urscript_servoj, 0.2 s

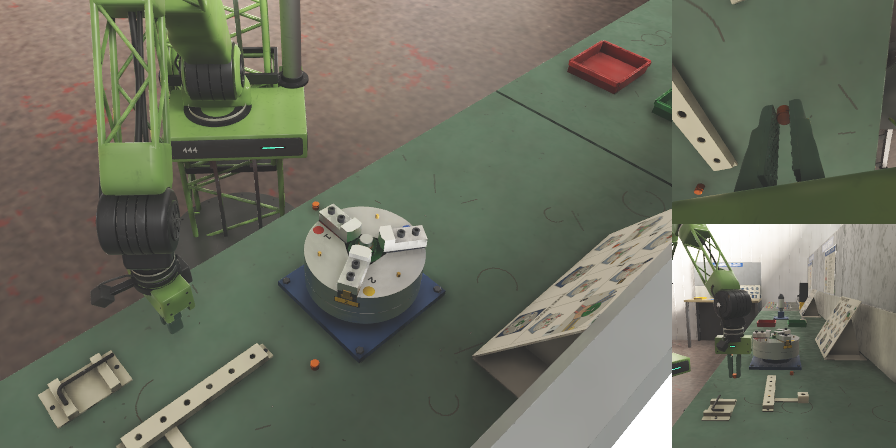R joints 1 33 108 0 40 51, 799 -17 37, -1 0 -100, -79 -61 0, 13. Torso joints 567. Base. Camera 1359 181 838, -69 7 -72, 8 100 2
servoj([0.0238, 0.5706, 1.8792, 0.0057, 0.6992, 0.8876])
rq_move(224)
set_torso([0.567])
set_base([0.000, 0.000, 0.0000])

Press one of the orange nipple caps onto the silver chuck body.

servoj([-0.0176, 0.5312, 1.8786, 0.0049, 0.7382, 0.9291])
rq_move(254)
set_base([0.000, 0.000, 0.0005])
